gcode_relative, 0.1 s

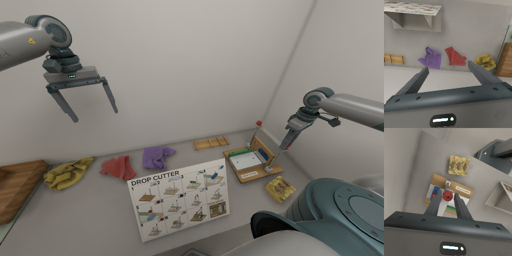R 301 -664 1087, 0 0 -100, -3 100 0, 40. L 682 99 1285, 0 0 -100, 0 100 0, 128. Base. Camera 130 -42 1569, 68 -35 -64, -46 -89 0

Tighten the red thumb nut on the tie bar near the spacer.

T1 G91 G1 X0.6 Y-0.5 Z-0.2 A0.0 B0.0 C11.7 S40.0
